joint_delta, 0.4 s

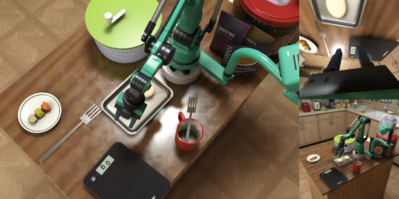R joints -10 -7 120 -7 71 -7, 303 35 1003, 34 -6 -94, -29 94 -16, 36. Camera 475 289 1877, -28 -26 -92, -68 73 0

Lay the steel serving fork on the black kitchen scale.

R663666687590351413500
